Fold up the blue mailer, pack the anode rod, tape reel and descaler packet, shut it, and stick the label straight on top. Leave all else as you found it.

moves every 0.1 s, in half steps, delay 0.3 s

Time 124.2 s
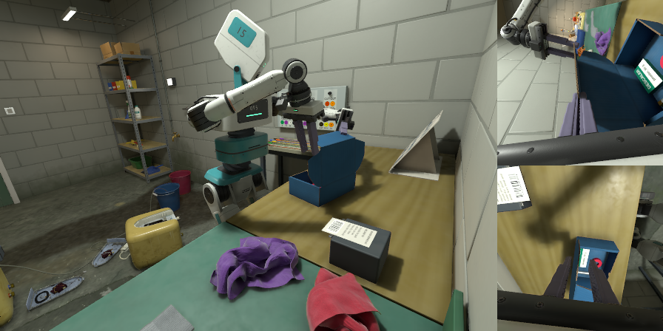C519 R549559432524595520442498582036e464523428 L592555472465516408484596523002e604546608

L498514498472502480500e453606482
L498512498470500479500e428634464
L502510498472498480500e404646441
L506506499477498485500e406620431
L506506499484498490500e424580435
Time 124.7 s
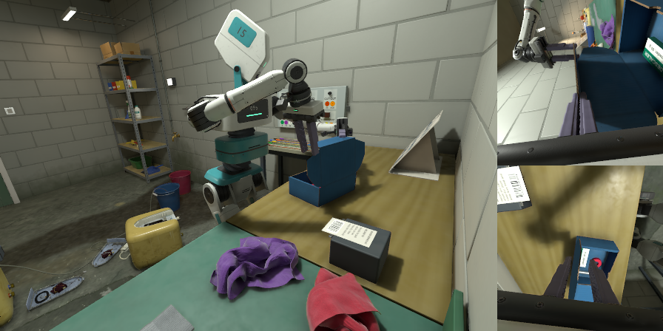C519 R549559432524595520442498582036e464523428 L592558472465495406505600493002e596568608

L504502499488498491500e432560434
L504488499484500488500e419558401
L506486499485500486500e399552360
L500510498493498496500e390532347
L495518497508498510500e427512402
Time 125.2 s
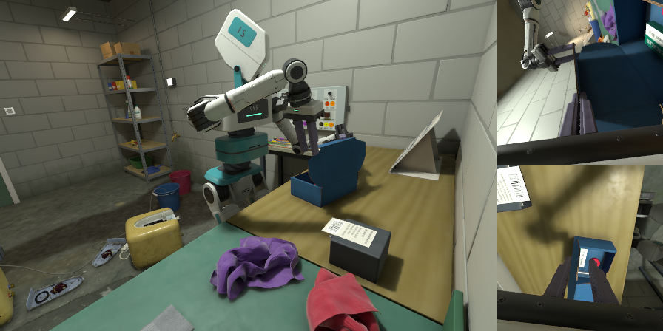C519 R549559432524595520442498582036e464523428 L593559472465484408517596476002e574595591

L492502498521500519500e482498470
L498490502526500520500
L498490502528502520500
L498490500529502518500
L500490500527500518500
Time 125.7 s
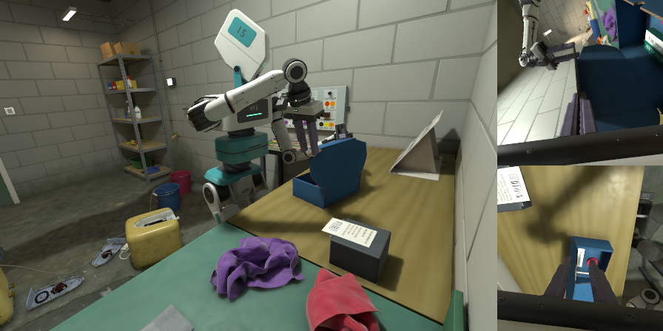C519 R549559432524595520442498582036e464523428 L593560472466486407514597480002e555602565

L500490500526500520500
L500490500528500520500
L500490498528502520500
L500490498528502520500e540476484
L500490498528500520500e539472482
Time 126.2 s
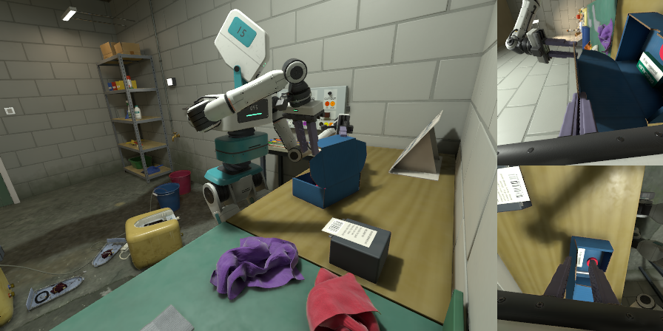C519 R549559432524595520442498582036e464523428 L593557472467507406492599510002e564599566

L502490498527500518528e536472485
L502494500516500512500
L500498500
hold
hold
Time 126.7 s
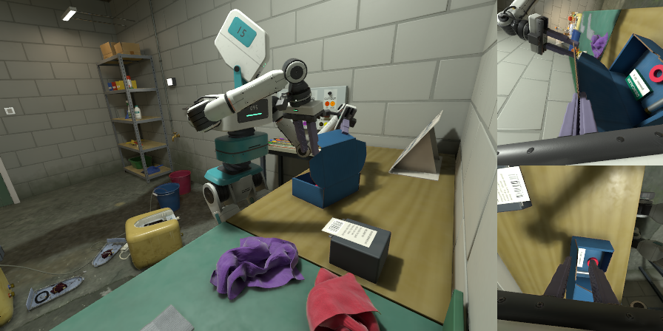C519 R549559432524595520442498582036e464523428 L593554472464525410475590536002e575592563

L500500500500500500500
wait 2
L512492529
L525484556
L530482562504500501500
L528484549510500502500
